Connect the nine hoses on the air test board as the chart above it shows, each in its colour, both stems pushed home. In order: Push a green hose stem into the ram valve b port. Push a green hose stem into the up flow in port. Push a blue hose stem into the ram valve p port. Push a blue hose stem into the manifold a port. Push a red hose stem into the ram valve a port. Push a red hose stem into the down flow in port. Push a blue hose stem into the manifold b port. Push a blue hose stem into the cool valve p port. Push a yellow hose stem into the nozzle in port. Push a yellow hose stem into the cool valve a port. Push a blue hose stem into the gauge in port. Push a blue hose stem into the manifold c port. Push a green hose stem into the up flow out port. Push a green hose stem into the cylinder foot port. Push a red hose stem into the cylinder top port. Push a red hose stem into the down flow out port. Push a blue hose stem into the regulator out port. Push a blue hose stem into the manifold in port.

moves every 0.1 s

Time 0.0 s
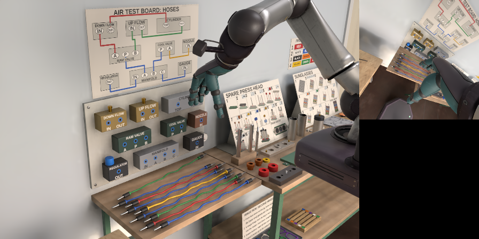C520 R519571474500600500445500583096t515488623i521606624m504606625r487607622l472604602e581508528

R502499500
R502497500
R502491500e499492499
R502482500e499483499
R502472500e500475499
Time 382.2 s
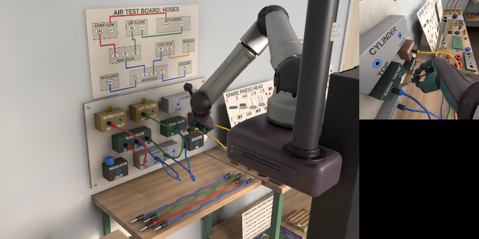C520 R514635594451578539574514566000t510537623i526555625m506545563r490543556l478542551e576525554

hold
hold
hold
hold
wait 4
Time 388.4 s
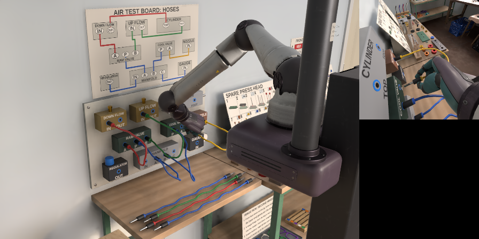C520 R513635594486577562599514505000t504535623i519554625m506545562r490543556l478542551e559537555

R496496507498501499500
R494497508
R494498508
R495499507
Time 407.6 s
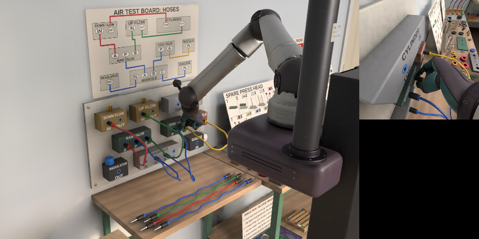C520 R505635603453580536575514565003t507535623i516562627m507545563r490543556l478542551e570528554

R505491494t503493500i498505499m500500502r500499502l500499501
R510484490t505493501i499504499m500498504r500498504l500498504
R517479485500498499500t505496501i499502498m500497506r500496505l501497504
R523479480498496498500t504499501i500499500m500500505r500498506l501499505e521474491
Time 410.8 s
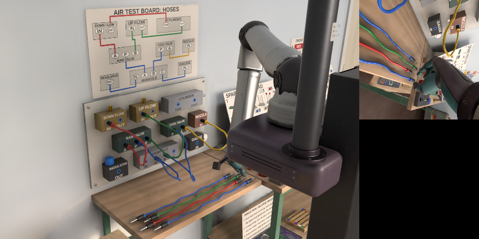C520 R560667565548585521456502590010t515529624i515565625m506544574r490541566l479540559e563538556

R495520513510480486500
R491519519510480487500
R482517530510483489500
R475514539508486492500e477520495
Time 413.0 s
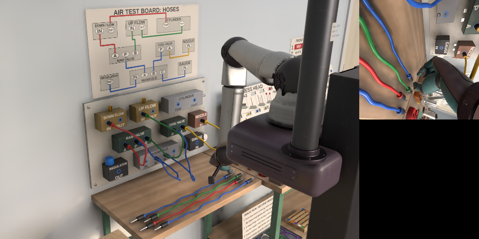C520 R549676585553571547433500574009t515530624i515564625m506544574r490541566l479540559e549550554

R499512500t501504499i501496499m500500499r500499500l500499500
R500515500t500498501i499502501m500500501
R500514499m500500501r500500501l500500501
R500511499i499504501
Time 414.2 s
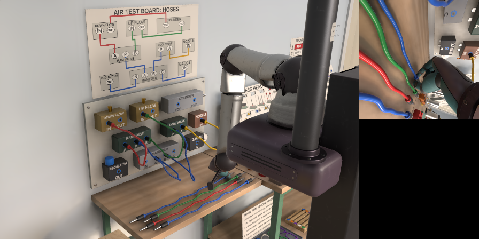C520 R548682585553571547433500574004t515533624i516560626m507544574r490540566l479539560e548556553

Rt500501500i500498500
Rt501507498i501492497m500500499r500500499l500500499
Rt501514495i502485494m500500497r500500497l500500497
Rt502518493i503482492l501500497
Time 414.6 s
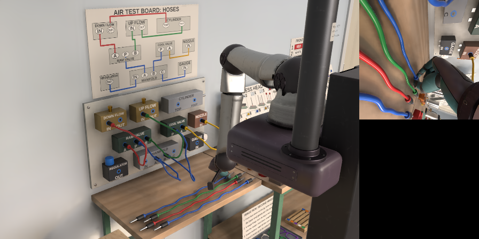C520 R548682585553571547433500574002t515534624i516558625m507544572r490540564l478539558e548556553

Ri503484493m500500497r500500497
Rt502518494i503483494m500500497r500500497l501501498
Rm500500497l501500498
Rm500500497r500500497l500500498
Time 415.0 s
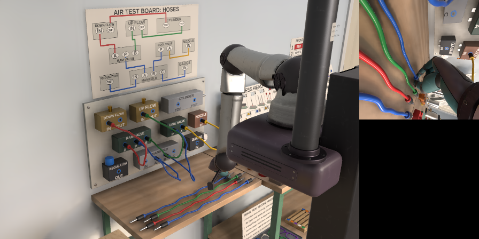C520 R548682585553571547433500574002t515534624i516558625m507544569r490540561l479540555e548556553

Ri503483493m500500497r500500497l500500498
hold
Rm500500497r500501497l500501498
hold
R501498499m500500497l500501498
R501495499
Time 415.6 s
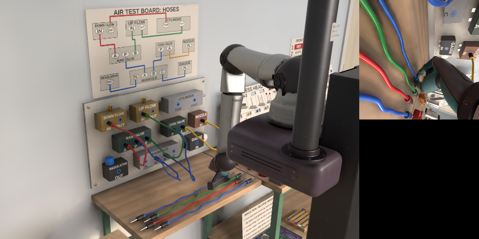C520 R548682585553571547433500574002t515534624i516558625m507544564r490541557l479541552e548556553

R502491499m500501498r499501499l500501499
R502485499
R502483498
R502484498
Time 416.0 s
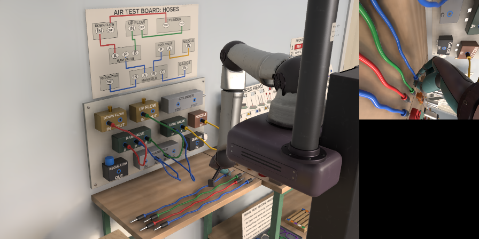C520 R549678585553571547433500574002t515534624i516558625m507545563r490542556l478542551e548552554

R501488498
hold
hold
hold
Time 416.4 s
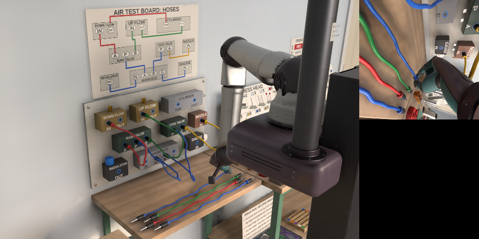C520 R549675584553571547433500574002t515534624i516558625m507545563r490542556l478542551e548550554

hold
R505498502t503519493r500501500
R510496505501501500500
R519492512501503500500e515494504
R528487519501504499500
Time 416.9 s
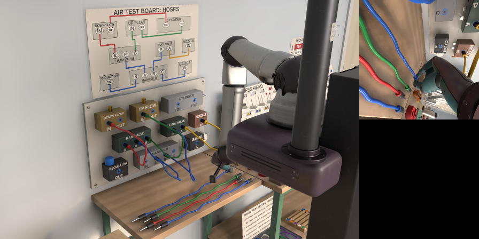C520 R551675586553570547433500575002t515534624i516558625m507545563r490542556l478542551e549549554

R536483527501505499500
R539481531501505498500
R534482529502502498500
R525486524501497499500
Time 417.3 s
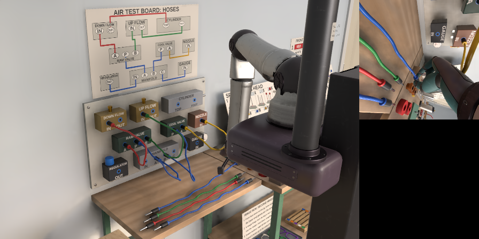C520 R562670594557569545437500578002t515534624i516558625m507545563r490543556l478542551e555544555

R512490516501489499500
R500495508501483500500
R492498503501478500500e512500502
R487499500500475500500
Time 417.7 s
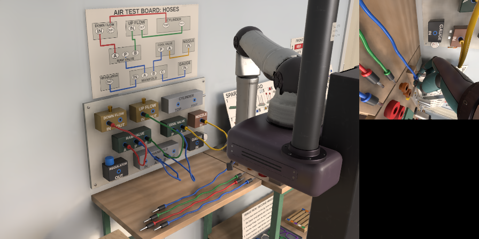C520 R563667599550568554427500568002t515534624i516558625m507545563r490543556l478542551e559542556

R486500500500474500500
R485500499500474500500
R486501499500474500500
R485501499500474501500
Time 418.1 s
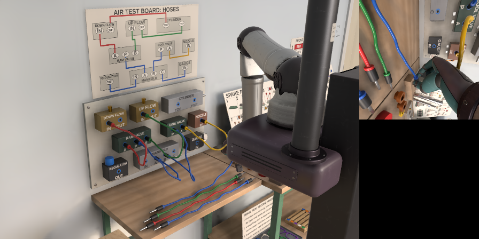C520 R558667600534568565411500546002t515534624i516558625m507545563r490543556l478542551e562542556

R486501500500473501500
R486501500500474501500
R486501500500474500500
R486501500500474500500
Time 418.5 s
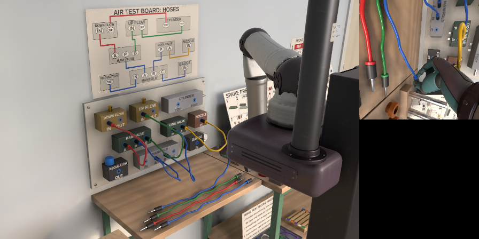C520 R553668600514568572402500520002t515534624i516558625m507545563r490543556l478542551e563543557

R485501500499474499500
R485502501498474498500
R485503502497474497500
R485504503497474495500e492503499
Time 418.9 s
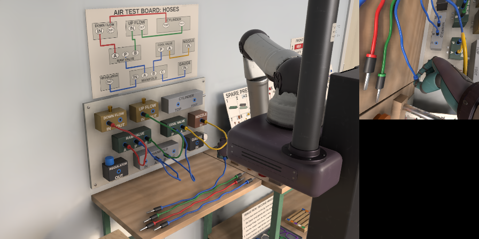C520 R547669601495569573400501492002t516534624i516558625m507545563r490543556l478542551e563544557

R485505503496475494500e490504499
R484506504496475493500
R484506504495475492500
R484506504496475492500
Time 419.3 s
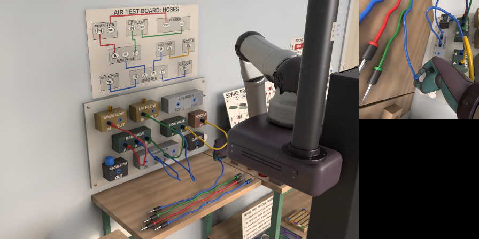C520 R542671602481572567406507466002t516535624i516558625m507545563r490543556l478542551e559546556

R484505504496476492500
R483504504496477493500
R484499505496479493500
R486492506497482494500
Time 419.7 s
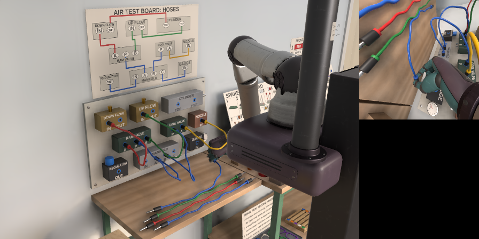C520 R537673603472577557419512443002t516535624i516558625m507545563r490543556l478542551e553550555

R488480507498488496500
R490472508
R491468508499497499500
R492470508
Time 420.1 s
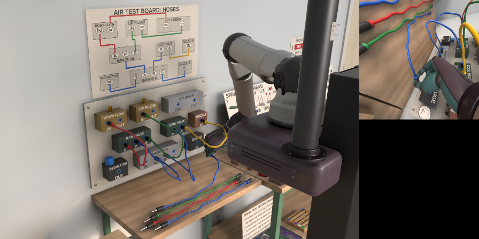C520 R533666605468579553425514435002t516535624i516558625m507545563r490543556l478542551e549546554

R493477507i503482492
R494484506
hold
hold
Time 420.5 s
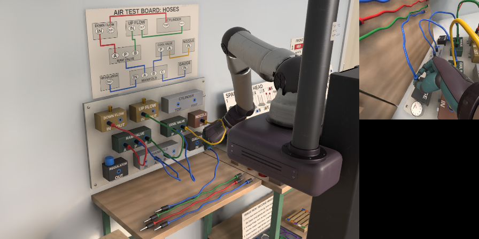C520 R531660608468579553426514435002t516535624i517558625m507545563r490543556l478542551e548542553

hold
hold
hold
hold
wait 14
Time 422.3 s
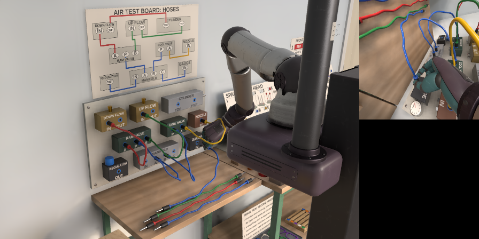C520 R531660608468579553426514435002t516535624i517558625m507545563r490543556l478542551e548542553

hold
hold
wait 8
R498500502503499502500
R497500504506499505500
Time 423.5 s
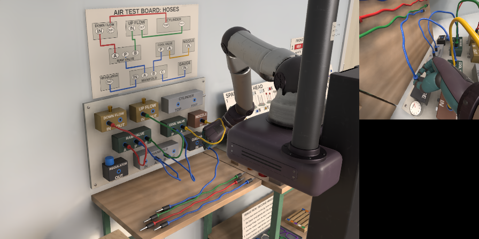C520 R530660608467578554426514434002t516535624i517558625m507545563r490543556l478542551e548542553

R494500507507499506500
R492500509505499505500
R492500509503499503500
R493500508
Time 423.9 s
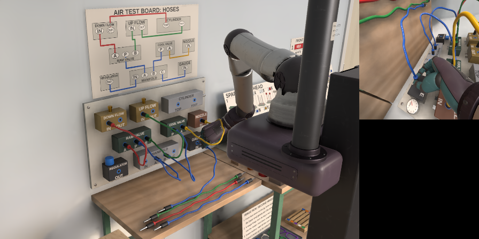C520 R528660611462572558426514435002t516535624i517558625m507545563r490543556l478542551e550544554

hold
R497499503
hold
hold
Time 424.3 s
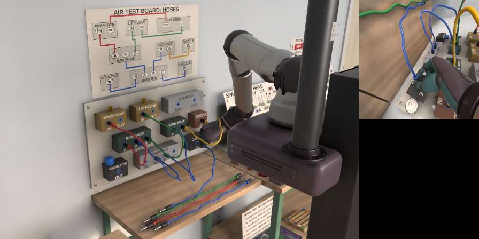C520 R527660612462572558426514435002t516535624i517558625m507545563r490543556l478542551e550544554

hold
hold
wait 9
R499500500t504523491i503479491
R498500501t505533484i505469484
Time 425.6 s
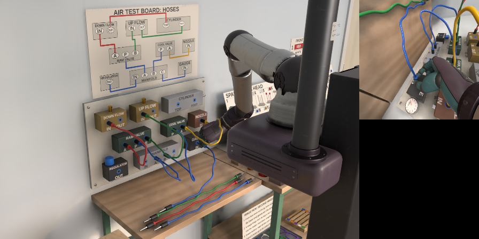C520 R527660612462572558426514435002t516535624i516558625m507545563r490543556l478542551e550545554

R497500503t505534483i506468483
R496499505
R495499506
R494499507
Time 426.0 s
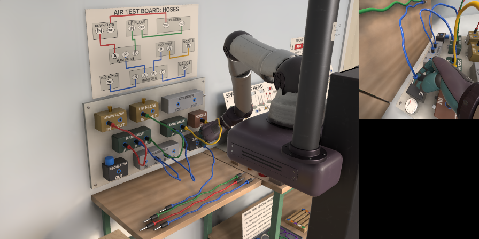C520 R526660613462572558426514434001t517536624i516558625m507545563r490543556l478542551e550545554

R495499507
hold
hold
hold
hold
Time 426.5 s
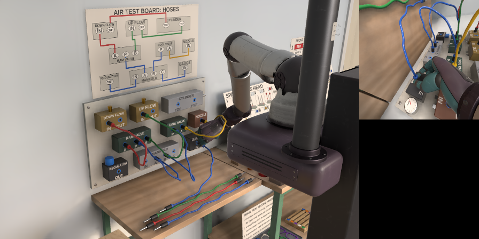C520 R525660614462572558426513434001t517536624i516558625m507545563r490543556l478542551e550546554

hold
R498498504t503534483i507466482
R496497507t503534482i507465481
R494497510
R492498512t504535482i507465480
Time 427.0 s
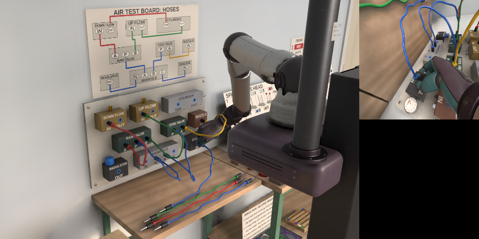C520 R525660615462572558426513434001t517536623i517559625m507545563r490543556l478542551e550546554

R490498513
R489498514
R489499514
hold
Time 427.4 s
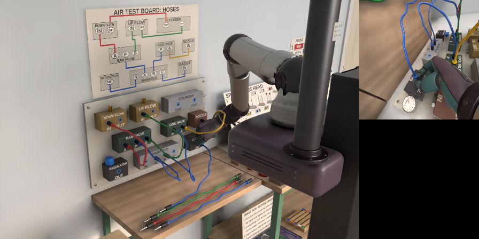C520 R523659617462572558426513434000t519537623i516559625m507545563r490543556l478542551e549548554

R494500508
hold
hold
R497500505t501530486i506469484
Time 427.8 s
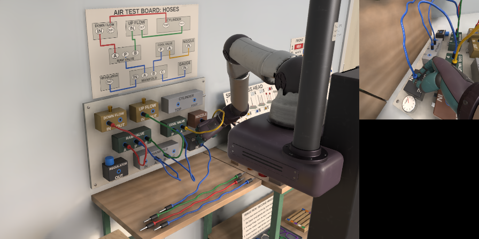C520 R523659617462572558426513434000t519536623i516559625m507545563r490543556l478542551e549548554

R498500504t500513495i502486495
R499499502t500499500i500501500
R501498500t500497500i500503500
R504492494t500495500i500504500
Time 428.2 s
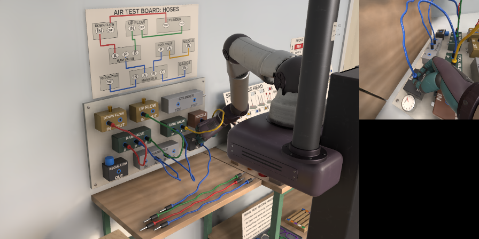C520 R523659618462572558426513435004t519535623i516562626m507545563r490543556l478542551e549547554

R509487487
R515482477
R523482468t498498501m500499504r500499502l500499503
R531488458t497498501i499500500m500498507r500498506
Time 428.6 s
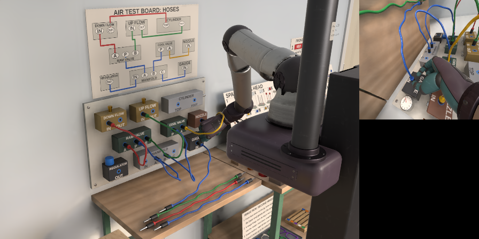C520 R528654611462572558426514434009t518530624i516564626m507544565r490542557l478541552e549541553

R537496451m500499508l501498506e513476499
R540503445t498499500m499500504
R541506441m499501504r500500502l500500503
R539506437t499500500r500500502l500500502
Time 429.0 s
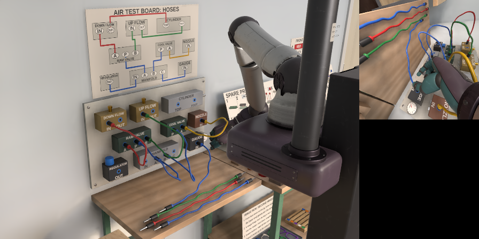C520 R540655595462572558426514435010t516529624i515564626m506544571r490541563l478540557e553534553

R537506434t499500500r500500502l500500502
R531505435498502499500m500500502r500500502
R524505440496505498500r500500502
R509504451493510495500
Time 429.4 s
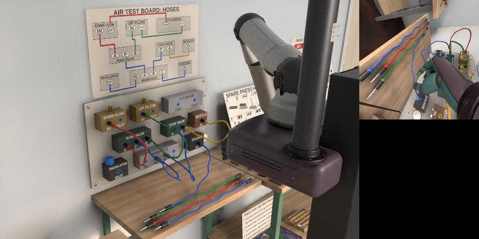C520 R550657576465574558424513436010t515529624i515564626m506544574r490540565l478540559e558531553

R497504461489514493500
R486504469486518492500
R482504472484519492500
R481504474484520493500
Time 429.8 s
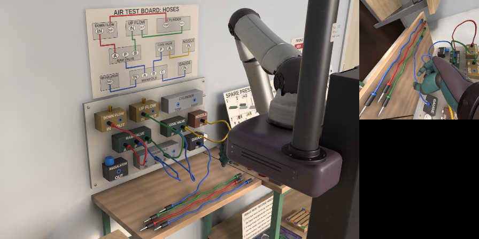C520 R547659566481584551415512449010t515529624i515564626m506544574r490540566l478540559e553528551

R481504474484520493500
R480505475483521494500
R480504475483521495500
R480505476482521496500
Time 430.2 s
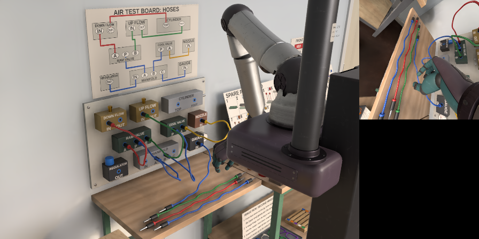C520 R541661558497592538406510467010t515529624i515564626m506544574r490540566l478540559e547524548

R481505475482520497500
R481505476482520498500
R481505476483520499500
R481505476483521500500
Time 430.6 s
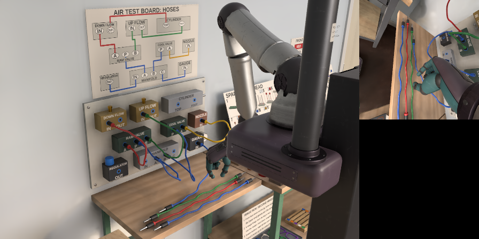C520 R536662551505597522402509484010t515529624i515564626m506544574r490540566l478540559e544523547

R481506476483521501500
R482506476482521502500
R482507477482520503500
R482506477482520504500
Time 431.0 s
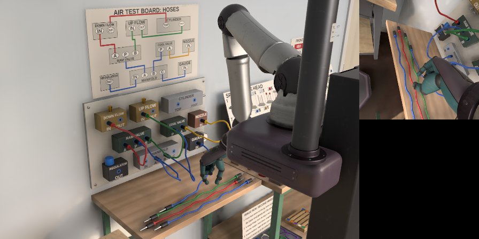C520 R530665542506600500400506507010t515529624i515564626m506544574r490540566l478540559e544524547

R482507478483520504500
R482506478483521505500
R482506478483521506500
R482507479484521507500
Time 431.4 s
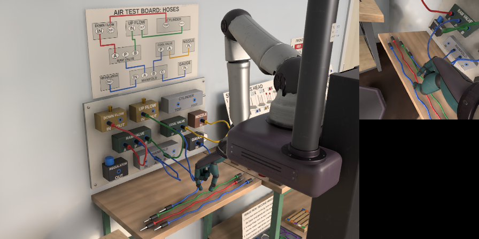C520 R524667535499598481404504528010t515529624i515564626m506544574r490540566l478540559e547528550

R482507479484520508500
R481507481485520509500
R480507482485520510500
R479508484485521511500
